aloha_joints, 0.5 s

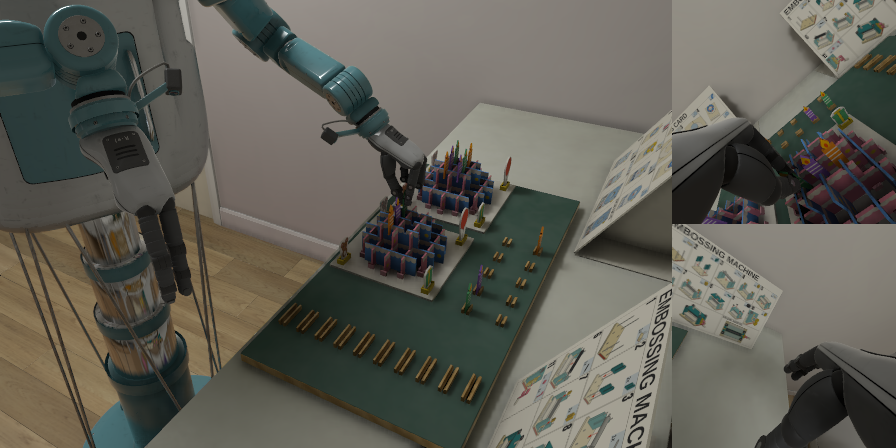R joints 93 12 -93 101 -127 87 -89, 473 18 330, 0 0 -100, 100 0 0, 96, tips 15 -12 123, 21 106 124, 4 106 125. L joints -47 28 30 124 15 -48 40, 238 497 122, 9 5 -99, -82 -56 -11, 0, tips 16 -40 124, 17 -52 126, 7 -45 63. Torso joints 458. Base. Camera 1008 -53 710, -73 38 -56, 48 88 -3
[-0.818, 0.489, 0.526, 2.171, 0.264, -0.845, 0.692, 0.00, 0.016, -0.040, 0.124, 0.017, -0.052, 0.126, 0.007, -0.045, 0.063, 1.615, 0.205, -1.623, 1.758, -2.221, 1.520, -1.554, 1.00, 0.015, -0.012, 0.123, 0.021, 0.106, 0.124, 0.004, 0.106, 0.125, 0.458, 0.000, 0.000, 0.000]

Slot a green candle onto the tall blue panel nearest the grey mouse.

[-0.816, 0.487, 0.523, 2.168, 0.263, -0.847, 0.690, 0.00, 0.018, -0.051, 0.120, 0.019, -0.042, 0.122, 0.007, -0.045, 0.063, 1.615, 0.204, -1.622, 1.757, -2.221, 1.520, -1.555, 1.00, 0.015, -0.012, 0.123, 0.021, 0.106, 0.124, 0.004, 0.106, 0.125, 0.458, 0.000, 0.000, 0.000]
